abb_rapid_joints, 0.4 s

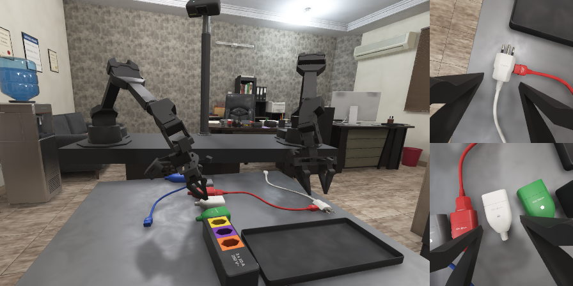R joints 38 51 66 25 51 112, 478 -53 49, -2 40 -91, 100 5 0, 55. L joints 28 29 111 151 -24 58, 479 295 43, 37 3 -93, 8 -100 0, 52. Camera 994 -90 296, -97 13 -20, 12 99 3
T_ROB_R: MoveAbsJ [38.4,51.3,65.6,25.0,51.4,111.7], vmax, fine, tool0;
T_ROB_R: g_MoveTo 55.3;
T_ROB_L: MoveAbsJ [27.9,29.0,111.3,150.6,-24.1,57.9], vmax, fine, tool0;
T_ROB_L: g_MoveTo 52.2;

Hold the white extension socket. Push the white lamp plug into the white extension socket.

T_ROB_R: MoveAbsJ [39.2,55.3,63.0,25.0,50.4,111.8], vmax, fine, tool0;
T_ROB_L: MoveAbsJ [27.3,33.4,110.1,147.2,-21.2,61.2], vmax, fine, tool0;
